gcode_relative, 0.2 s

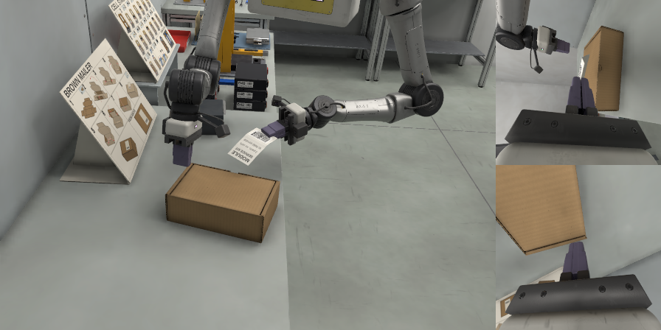R 594 -97 165, 21 1 -98, 97 8 21, 0. L 367 38 157, 80 -58 -14, -14 5 -99, 0. Base. Camera 1438 373 762, -80 -29 -53, -37 93 5

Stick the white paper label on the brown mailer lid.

T1 G91 G1 X0.0 Y0.0 Z0.0 A0.0 B0.0 C0.0 S0.1
T2 G91 G1 X48.5 Y-3.7 Z-0.9 A0.2 B0.3 C9.1 S0.1
